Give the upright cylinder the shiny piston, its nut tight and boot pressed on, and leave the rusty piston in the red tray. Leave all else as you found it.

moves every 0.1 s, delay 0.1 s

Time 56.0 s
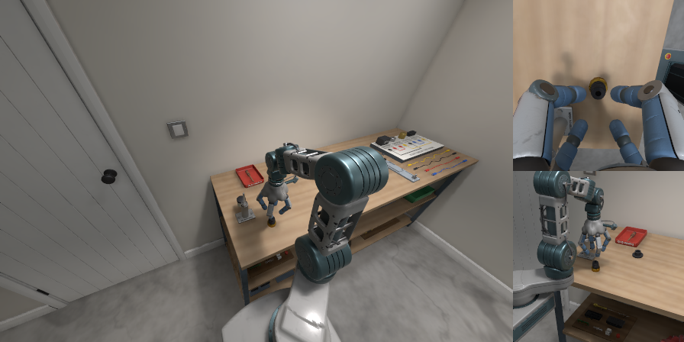C539 R517653372500600499469499405053t500464657i536500658m500536658r464500658e543553314

R500510499
R500503500
hold
hold
R499505500
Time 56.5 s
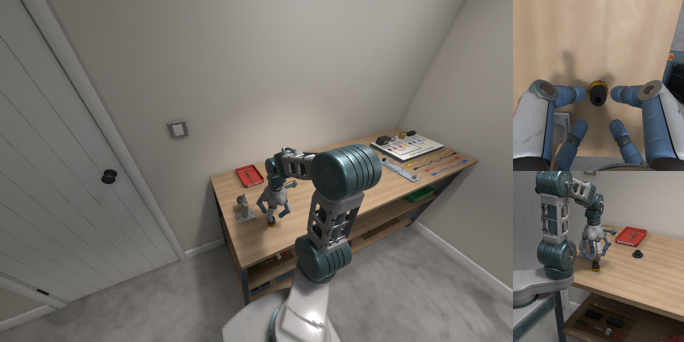C539 R517657372500600500469500405053t500464657i536500658m500536658r464500658e542553317

R500512500
R500522501
R500529501
R500528500
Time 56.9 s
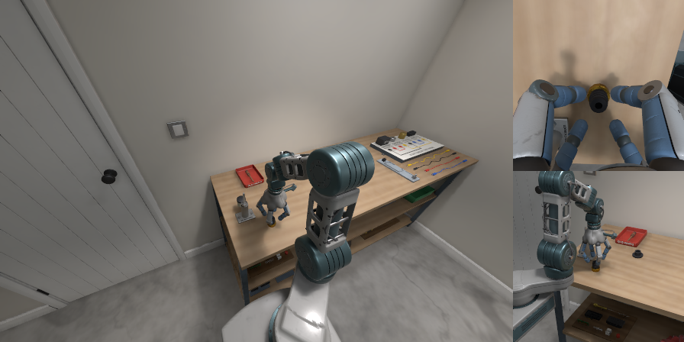C539 R517664372500600500469500405053t500464657i536500658m500536658r464500658e540554320

R500523500
R500517499
R500513500
R500507500
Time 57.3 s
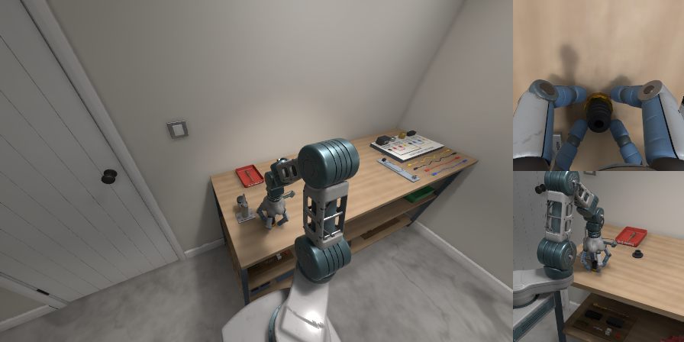C539 R517673372500600500469499405053t500464657i536500658m500536658r464500658e537556327

hold
hold
hold
Rt500505500i494500500m500494500r506500500
hold
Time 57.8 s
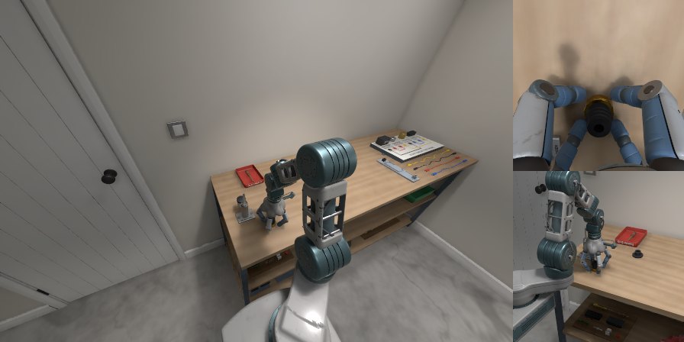C539 R517674372500600500469500405053t500464657i536500658m500536658r464500658e537556328

Rt500505500i494500500
Rt500505500i494500500m500494500r506500500
Rt500505500i494500500m500494500r506500500
Rt500505500i497500499m500494500r506500500
